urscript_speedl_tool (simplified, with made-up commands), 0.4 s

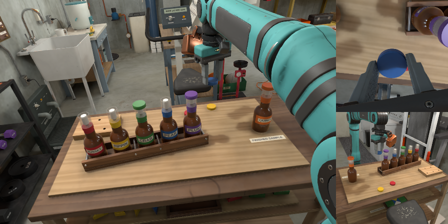R 124 321 657, 0 100 0, -91 1 -42, 41. Camera 553, -5 56 83, 100 8 0

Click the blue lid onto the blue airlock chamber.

speedl(in_tool([-0.001, 0.231, -0.075, 0.01, 0.00, -0.09]), a=5)
rq_move(253)
